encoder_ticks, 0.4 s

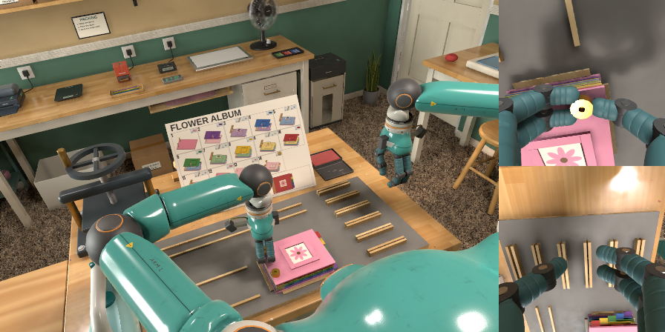R joints 92 83 -68 111 -77 91 51, 430 -292 1029, 1 1 -100, -100 1 -1, 30, tips 0 -24 145, 12 23 146, -12 23 147. L joints 94 50 -76 112 -89 84 67, 408 82 935, 0 -1 -100, 97 -25 0, 10, tips 0 16 130, 12 -11 130, -12 -12 130. Torso joints 471. Base. Camera -157 262 1638, 78 -23 -59, -35 -93 -10
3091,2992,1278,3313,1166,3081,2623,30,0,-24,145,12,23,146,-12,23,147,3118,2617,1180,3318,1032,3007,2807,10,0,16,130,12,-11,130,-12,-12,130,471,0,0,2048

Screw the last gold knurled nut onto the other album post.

3091,2993,1279,3313,1167,3081,2624,30,0,-24,145,12,23,146,-12,23,147,3119,2619,1177,3322,1032,3002,2221,0,0,11,127,12,-8,129,-12,-8,128,471,0,0,2048
